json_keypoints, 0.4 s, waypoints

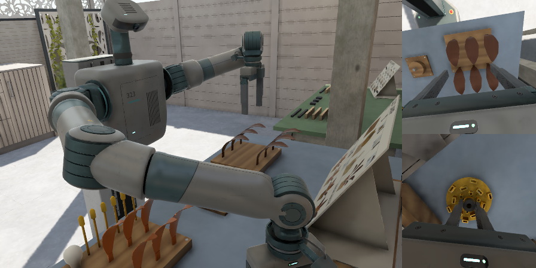R 758 -321 44, 0 0 -100, -64 -77 0, 35. L 382 353 247, 0 0 -100, -1 100 0, 128. Base. Camera 889 -739 578, -54 77 -34, 83 56 -5
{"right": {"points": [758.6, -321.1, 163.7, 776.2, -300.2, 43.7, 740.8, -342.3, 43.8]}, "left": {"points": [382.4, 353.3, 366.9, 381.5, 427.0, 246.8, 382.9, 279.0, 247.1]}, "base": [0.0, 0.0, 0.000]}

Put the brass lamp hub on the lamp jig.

{"right": {"points": [752.7, -316.7, 254.2, 765.8, -298.8, 134.2, 739.6, -335.2, 134.3]}, "left": {"points": [382.1, 353.3, 367.1, 381.2, 427.0, 247.0, 382.6, 279.0, 247.3]}, "base": [-0.1, 0.1, 0.000]}
